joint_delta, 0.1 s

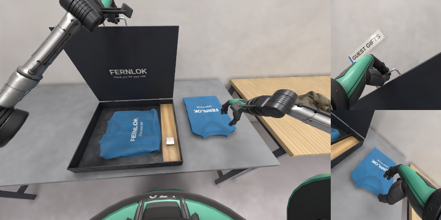R joints -24 78 14 132 48 -59 45, 406 -313 204, 1 0 -100, 100 1 1, 54, tips 15 12 124, 24 81 125, 6 81 125, -10 40 66, -22 39 59. L joints 72 37 -47 98 11 -60 51, 677 170 529, 76 2 -65, -65 -2 -76, 0, tips 14 -43 123, 22 -49 125, 4 -49 124, -13 -48 121, -29 -54 109. Torso joints 355. Base. Camera 96 -3 612, 67 -3 -74, -5 -100 0

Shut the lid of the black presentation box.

R493491509503498496494499t500500500i500499500m500500500r500500500l500500500 L482531513579506455512501t504478489i498509495m500502499r500499500l501502500 B500500500
